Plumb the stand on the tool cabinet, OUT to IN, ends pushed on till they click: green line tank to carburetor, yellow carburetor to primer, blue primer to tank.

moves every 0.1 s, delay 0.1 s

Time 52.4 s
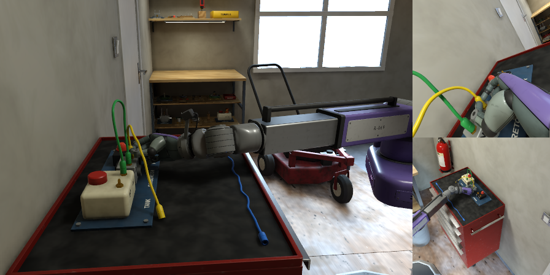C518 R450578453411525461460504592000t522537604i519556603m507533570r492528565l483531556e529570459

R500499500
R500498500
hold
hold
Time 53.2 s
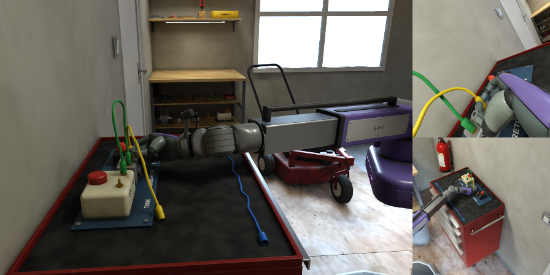C518 R450578453411525461460504592000t521537604i519557603m507533570r492528565l483531556e529570459

hold
hold
hold
hold
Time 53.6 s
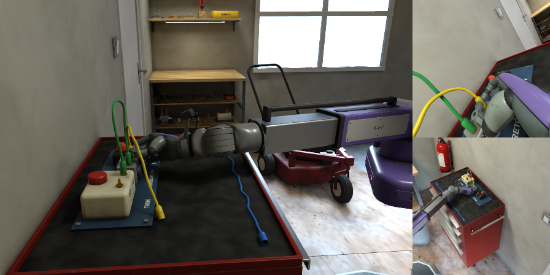C518 R450578453411525461460504592000t521537604i519557603m507533570r492528565l483531556e529570459

hold
hold
R501500501t501518487
hold
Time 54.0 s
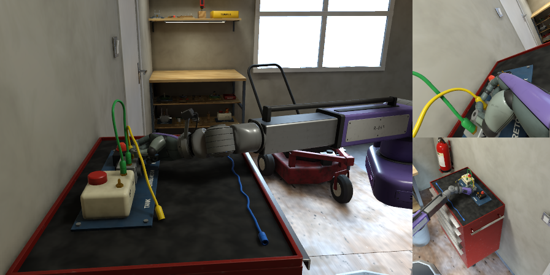C518 R450578453411524461460504592000t521537604i519557603m507533570r492528565l483531556e529570459

hold
hold
hold
hold
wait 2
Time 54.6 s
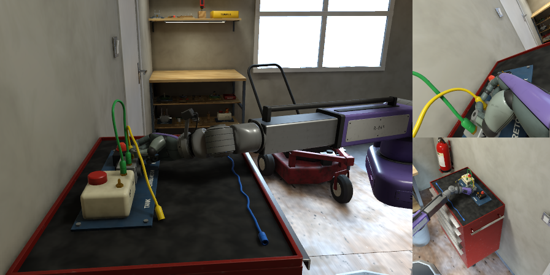C518 R450578453411524460460504592000t521537605i519556603m507533570r492528565l483531556e529570459

hold
hold
hold
hold
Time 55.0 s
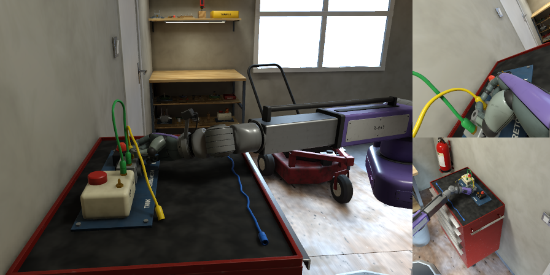C518 R450578453411524460460504592000t521537605i519556603m507533570r492528565l483531556e529570459

Rt501515491i503487491
R501499501t500506497i501495497r500500499l500500501
Rt500499500i500501500r500500501l500500501
Rr499500500l501500500
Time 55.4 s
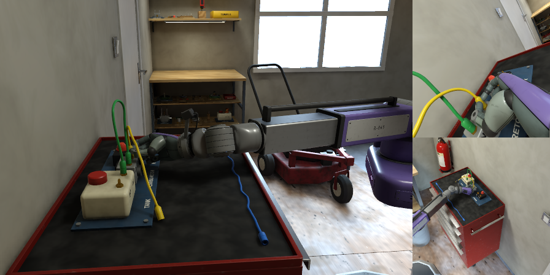C518 R450578453411525460460504592000t521537605i519557603m507533570r492528565l483531556e529570459

R501499500i500501500r500500499l501500500
Rt500499499i500501500r500500499
Rt500497500i499502501
Rt499493499i499507501m500500503r500500503l500500502
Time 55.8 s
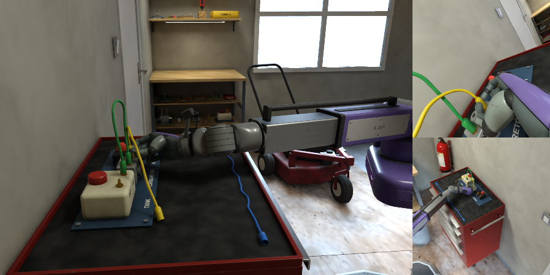C518 R450578453411525460460504592000t521535605i519558604m507533570r492528565l483531556e530570459

Rt498492500i498510502m500501510r500501506l499500505
Rt497496500i499507501m500501507l499500510
Ri500502500m500502510r499502508l499501507
Rt499501500m500502507r499501504
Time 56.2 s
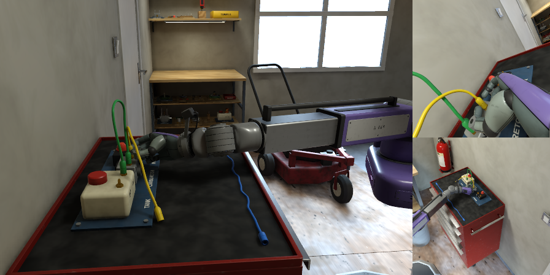C518 R450578453411525460460504592008t519528604i518567605m507533577r492529570l482531562e529570459

Rm500502507r500501503l500501502
Rm500501503r500501503l500501505
R501501502m499501503r500501503
R503500502l500501502
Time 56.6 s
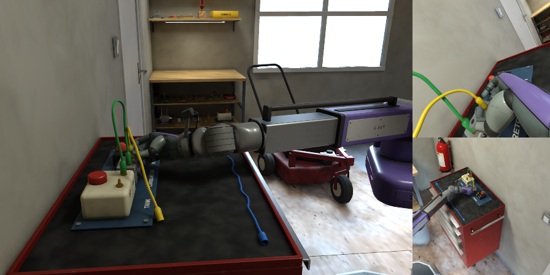C518 R450578453412525460460504592008t518528604i518567605m507535585r492530576l482532567e529570459

R506500503m500501501l500500502
R511498504501499500500
R516497505502498500500
R520496503506496499500
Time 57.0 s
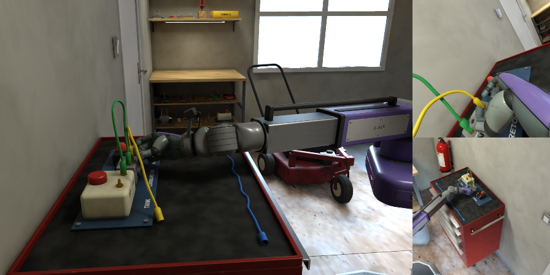C518 R452578454412525460460504591008t518529604i518567605m506536586r491531578l482532570e532570460

R522496498510493498500
R521497492516489497500
R518499486521486497500
R516500481524484497500
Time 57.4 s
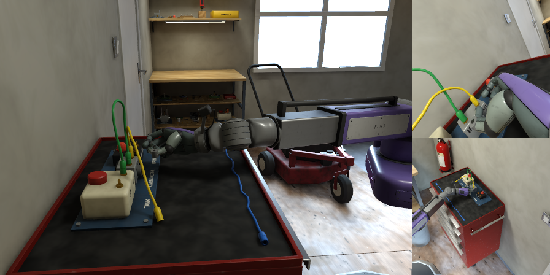C518 R461576453417533456451492587008t518529604i518567605m507536586r491531578l482532570e540568463

R516500479525483497500
R516500478525484498500
R515500477526484499500
R514500476527485499500
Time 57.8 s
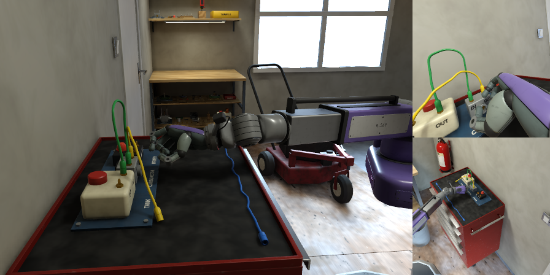C518 R468577444429553454432467565008t518529604i518567605m507536586r491531578l482532570e545565463

R514500476527486499500
R513501474527487499500
R511501473528487498500
R508501472528487497500
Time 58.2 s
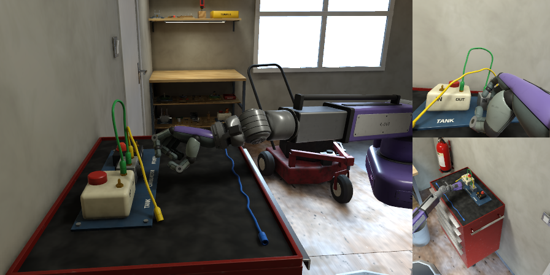C518 R474578434439571465421448533008t518529604i518567605m507536586r491531578l482532570e548562458

R507500472528488496500
R506501472528488495500
R505501472527488494500
R504501473527488494500
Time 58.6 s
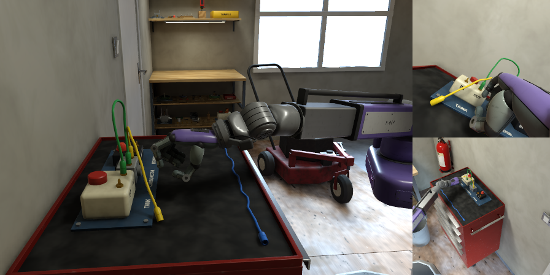C518 R477579422447584487416447496008t518529604i518567605m507536586r491531578l482532570e547556447

R504501474527487493500
R503502475526487492500
R502502475524487491500
R501503480520488492500
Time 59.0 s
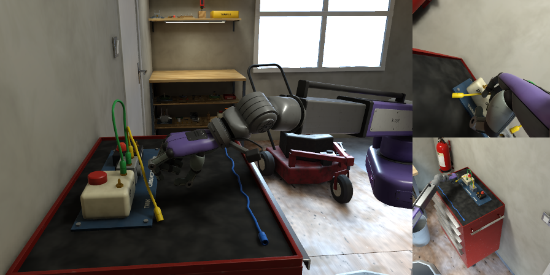C518 R478579412456589512415463463008t518529604i518567605m507536586r491531578l482532570e543549434

R501504485516490493500
R500505492510494495500
R499504496505497498500
R499503500502499499500
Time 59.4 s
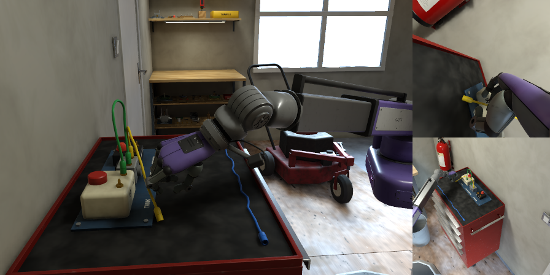C518 R479581405462588528418483445008t518529604i518567605m507536586r491531578l482532570e538545425

R500501501
R501500501500500500500
hold
hold
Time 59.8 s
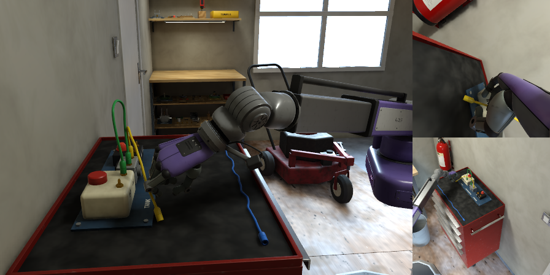C518 R478582405463588530419485444008t518529604i518567605m507536586r491531578l482532570e537545424

hold
R498505499500499500500
R495510497501499501500
R493516496501499501500
R492518496501499501500
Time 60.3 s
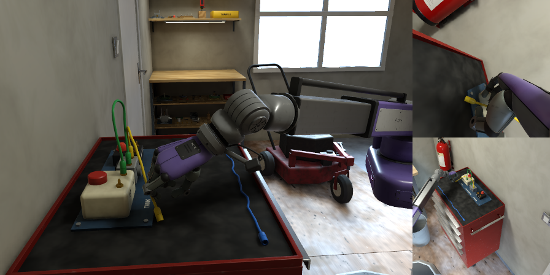C518 R477583404462588530419485443008t518529604i518567605m507536586r491531578l482532570e537547424

R492517499501499501500
R494514502
R496509503
R498505503t500502500i500498500
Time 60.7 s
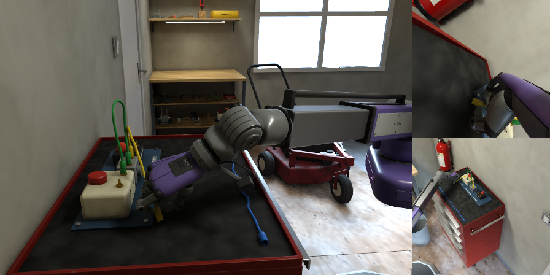C518 R474590403461587531420485442008t518529604i518567605m507536586r491531578l482532570e534553423

R499503502t499505500i500495500
R500502501
R500502501i501495499
Ri501495499
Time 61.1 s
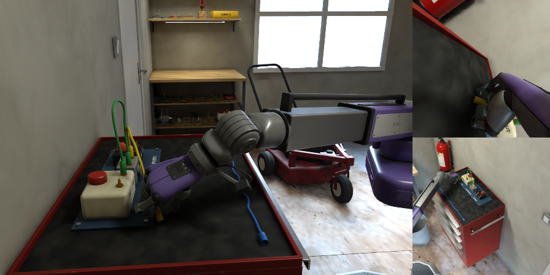C518 R473592404461587531420485442002t517532604i518563605m507536586r491531578l482532570e533555423

Rt500501500i501495499
Rt500502500i500495499
Rt500501499i500498499
Rt501506496i501494496m500499497r500499497l501500498
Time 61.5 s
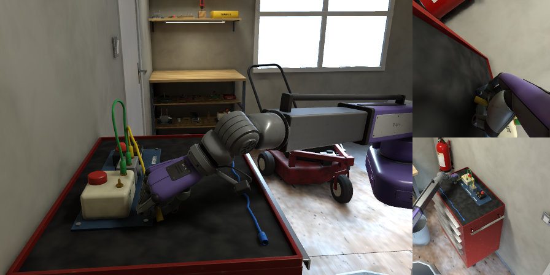C518 R473592404461587531420485442000t517534605i519558604m507536586r491531578l482532570e533555423

Rt502511493i502490493m500498496r500499496l502499496
Rt502511493i503489492m500498496r500499496
Rt501512494i503487492m500498496r500499496l502499496
R501498501m500498496r500499496l502499496
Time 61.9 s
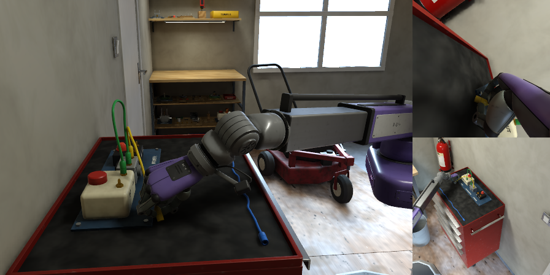C518 R473592404461587531420485442000t518536603i519557603m507535583r492530575l483531567e533555423

R500494502500499500500m500499496r500499496l501499496
R499488508500497501500m500499496r500499496l501499496
R498484515501494503500m500499496r500499496
R497481526502490504500m500499496r500499496l500500498
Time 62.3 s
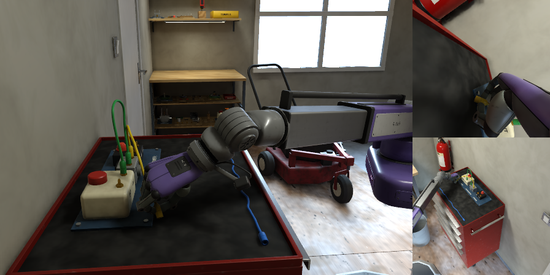C518 R473590405460587530422485440000t517537603i519558604m507533578r492529571l484530562e533553425

R494480536504487505500i503487491m500499496r500499496l500501498
R492481546505485507500
R490483552507483510500t502512493i503486491m500500497r500500496l500501499
R490485555508484512500
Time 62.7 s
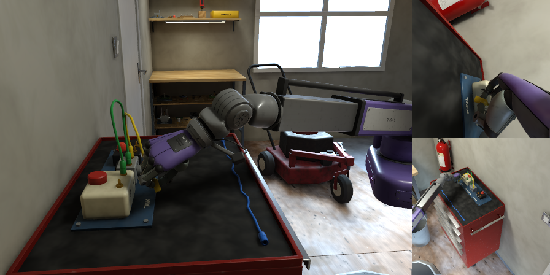C518 R470582419449582526435483426000t517537603i519558604m507532573r492528567l483530558e533548442

R489487556508485513500
R488490555508487514500m500501498r500501498l501500500
R486492554509489515500
R484495553510492515500
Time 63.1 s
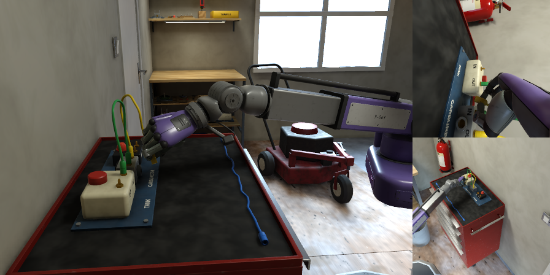C518 R464575441429567521456482412000t518537603i519558604m507532571r492528565l483531557e532549467

R481496553511494516500
R478499548511495516500
R476501543510497514500
R478504533509498511500
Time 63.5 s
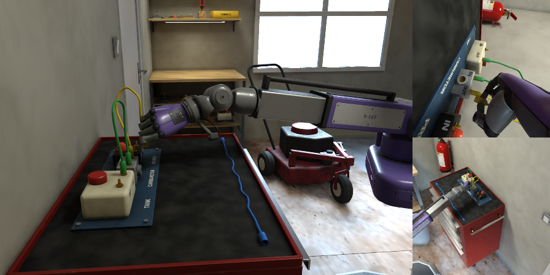C518 R455573463414547522469487406000t518537603i519558604m507533570r492529565l483531557e530554486

R482504523507499509500
R489504513504500505500
R495504506502500502500
R499503501
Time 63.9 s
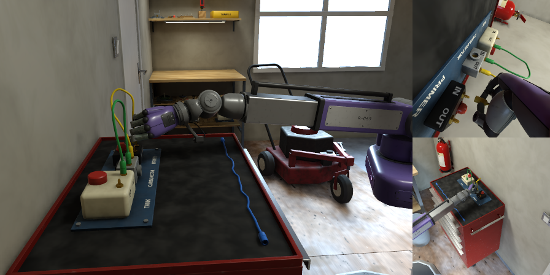C518 R447574473409533524472493404000t518537603i519558604m507533570r492529565l483531557e524559494

hold
hold
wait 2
R501500501
Rt501514491i503484489r499500498
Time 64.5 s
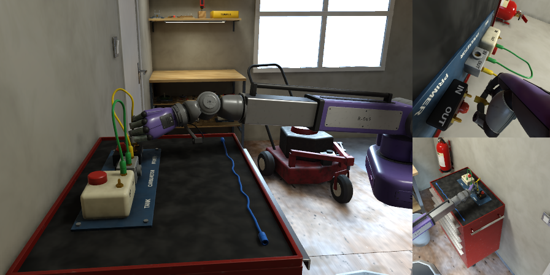C518 R447574473409533524472493404000t518537603i519558604m507533570r492529565l483531557e524560494

R502501501t502517489i504482486
R502503501t502518489
R502504501499500499500i504482486
R502504501
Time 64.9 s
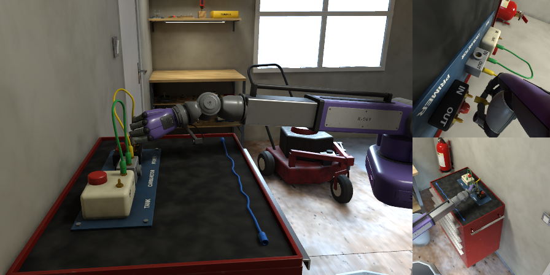C518 R447575474409533524472493404000t517537603i519557604m507533570r492529565l483531557e524560494

R501503501
R501503501
R501503501
R501503501
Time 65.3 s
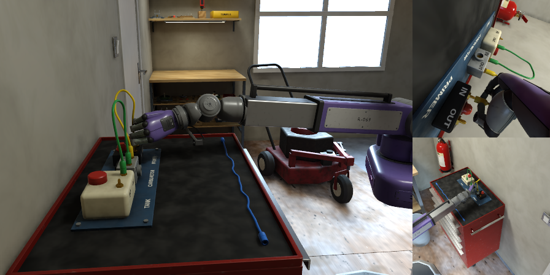C518 R447577474409534524472493404000t517537603i519557604m507533570r492529565l483531557e524561494

hold
R501502501
hold
hold
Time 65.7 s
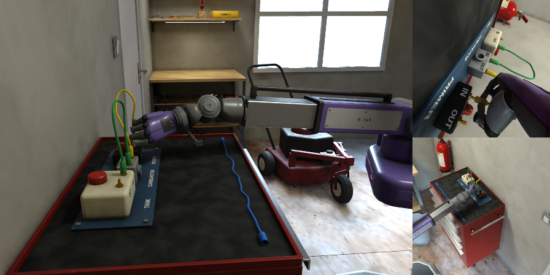C518 R447577473409534524472493404000t517537603i519557604m507533570r492529565l483531557e524562494

hold
R501503501499500500500
R500505502
R500506502499500501500
R500507502499500501500
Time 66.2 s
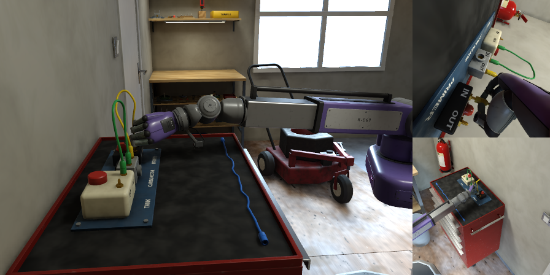C518 R447578474409534524472492404000t516537603i519557604m507533570r492529565l483531557e524563494

R500507502
R500508501
R500509501
R499510501
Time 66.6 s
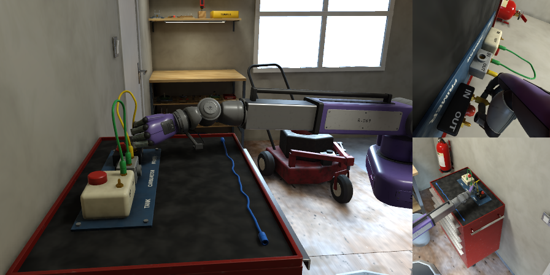C518 R447579473409533524472491404000t515538603i519558604m507533570r492529565l483531557e524564494

hold
R499508502500500500500
R500503502
R500501502
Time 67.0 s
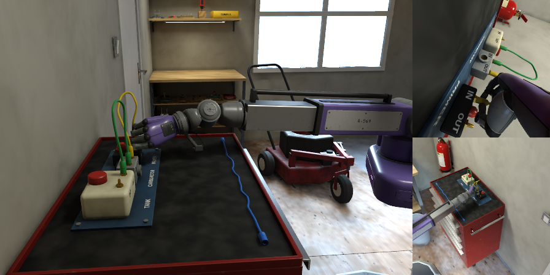C518 R447580473409534524472490405000t515538603i519558604m507533570r492529565l483531557e524565494

R501499502
R501498502
hold
hold
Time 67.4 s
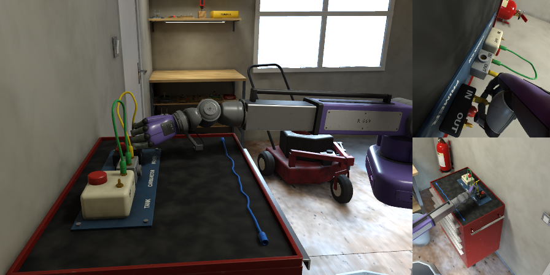C518 R447579473409534524472491405000t516537603i519558604m507533570r492528564l483531557e524564494

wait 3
R501498501
R501497501
hold
hold
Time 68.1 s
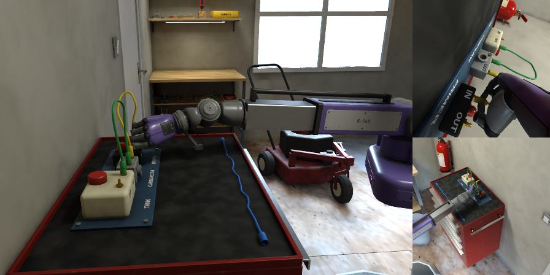C518 R447579473409533524472491404000t517537603i519557604m507533570r492528564l483531557e524564494

hold
hold
hold
R501501501
R501504501
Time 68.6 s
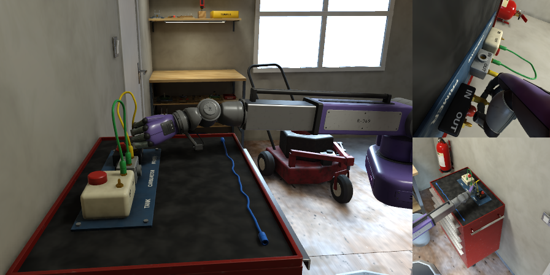C518 R447579474409533524472491404000t517537603i519557604m507533570r492528564l483531557e524564494

R501506501
R501507501
R501507501
hold
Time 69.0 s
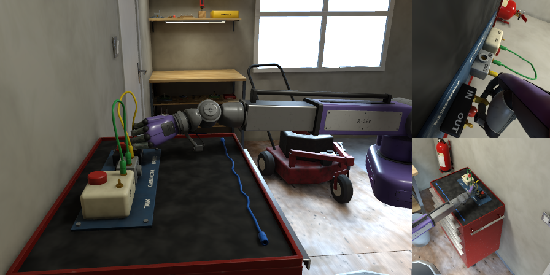C518 R447580473409533524472490405000t516538603i519558604m507533570r492528564l483531557e524565494

R500504501
R500501501
hold
hold
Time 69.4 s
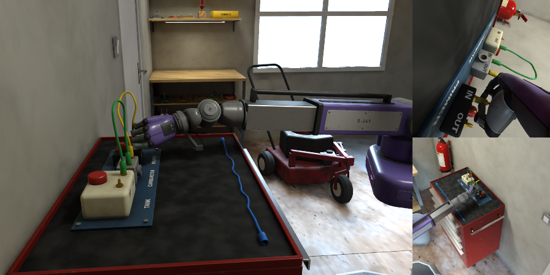C518 R447580473409533524472490405000t516538603i519558604m507533570r492528564l483531557e524565494

R501500501
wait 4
R501501501t503514493i503485489m500500502r500500501l500500502
R501502501t502503497i501496496m500499507r500500503l500501508
Rt501494500i499507500m499503514r500502510
Rt500492502i498509501m499504511r500501507l499501511
Rt501490503i499508501m500504509l499502509
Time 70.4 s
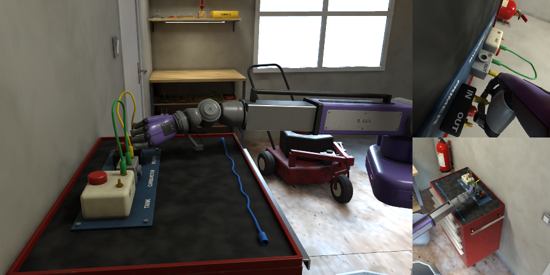C518 R447580474409533524472491405000t517536603i519560604m507533578r492529570l483531562e524565494

Rt500495501i499504501m500501504r499501503l499502508
R501500501t501499499i500501500m500500502r499501503
Ri500499500m500500501l501502504
Rr500501501l501501502
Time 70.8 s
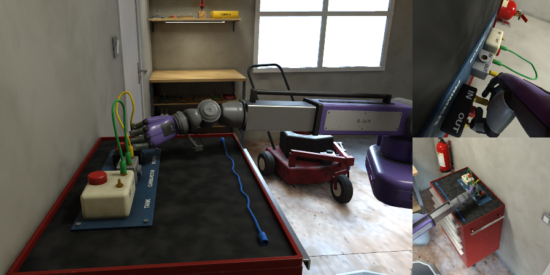C518 R447580474409533524472491405009t517528605i518568605m506536586r491531577l481532571e524565494

R501499501r500501501l501500499
R503499500
R506498499
R511497497
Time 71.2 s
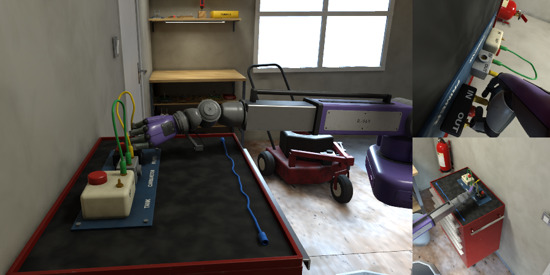C518 R447580474409533524472491405008t518529604i518567605m506536586r491532578l481533572e524565494

R516496496499500499500
R521496492498502498500
R523496489496503496500
R523497484494505494500
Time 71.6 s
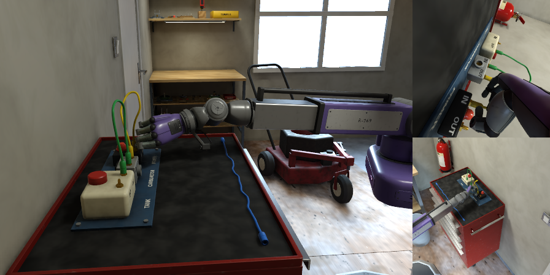C518 R453578471409535524471490405008t518529604i518567605m506536586r491532579l481533571e530563492

R521499481492507493500
R521500478491508491500
R522499475489509490500
R524499472488511488500
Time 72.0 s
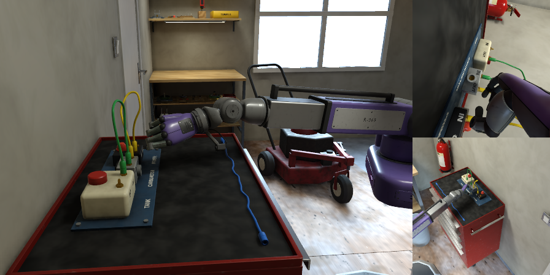C518 R462578463416547528461483409008t518529604i518567605m506536586r491532579l481533571e538560484

R526500469486512486500
R530500465484514484500
R532500462483515483500
R533500460482516483500
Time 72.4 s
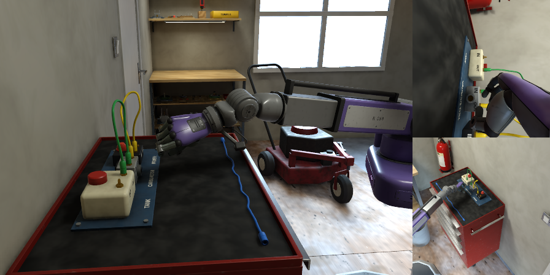C518 R474579450432567529442476422008t518529604i518567605m506536586r491532579l481533571e545554470

R535501459481516482500
R535501460482516482500
R535500459481516481500
R534501459481516481500
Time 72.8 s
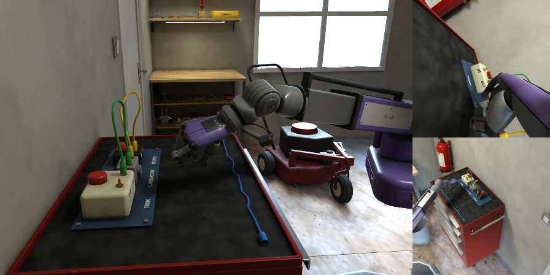C518 R489580433458588522420476444008t518529604i518567605m506536586r491532579l481533571e551547453

R534502460481516481500
R535502460481516482500
R535503460481516482500
R534503461482515482500
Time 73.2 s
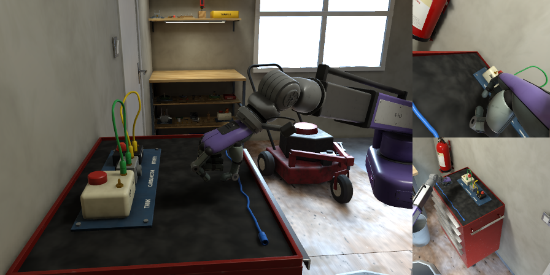C518 R504581414487599502405488471008t518529604i518567605m506536586r491532579l481533571e556541440

R534504462482515482500
R529504467485513484500
R524505473487511487500
R516506482491507491500
